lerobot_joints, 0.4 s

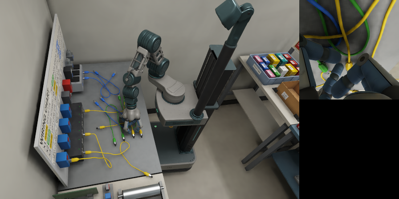R joints 50 -97 21 131 -16 13 -89, 342 194 835, -4 36 -93, -77 58 26, 43, tips 0 -31 128, -24 0 98, 0 31 157, -31 0 157. Torso joints 570. Base. Camera 415 835 1916, -15 -62 -77, -99 12 10
{"j1.pos": 50.1, "j2.pos": -96.7, "j3.pos": 21.3, "j4.pos": 130.9, "j5.pos": -16.4, "j6.pos": 13.1, "j7.pos": -88.6, "grip.pos": 27, "thumb_x.pos": 0.0, "thumb_y.pos": -31.2, "thumb_z.pos": 127.9, "index_x.pos": -23.5, "index_y.pos": 0.0, "index_z.pos": 98.2, "middle_x.pos": 0.0, "middle_y.pos": 30.6, "middle_z.pos": 157.3, "ring_x.pos": -30.5, "ring_y.pos": 0.0, "ring_z.pos": 157.3, "t1.pos": 569.8, "forward.pos": 0.0, "left.pos": 0.0, "turn_left.pos": 0.0}

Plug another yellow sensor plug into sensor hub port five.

{"j1.pos": 50.1, "j2.pos": -96.7, "j3.pos": 21.7, "j4.pos": 130.9, "j5.pos": -16.4, "j6.pos": 12.6, "j7.pos": -88.7, "grip.pos": 23, "thumb_x.pos": 0.0, "thumb_y.pos": -31.3, "thumb_z.pos": 128.0, "index_x.pos": -23.4, "index_y.pos": 0.0, "index_z.pos": 98.4, "middle_x.pos": 0.0, "middle_y.pos": 23.6, "middle_z.pos": 156.8, "ring_x.pos": -23.5, "ring_y.pos": 0.0, "ring_z.pos": 156.8, "t1.pos": 569.8, "forward.pos": 0.1, "left.pos": 0.0, "turn_left.pos": 0.0}
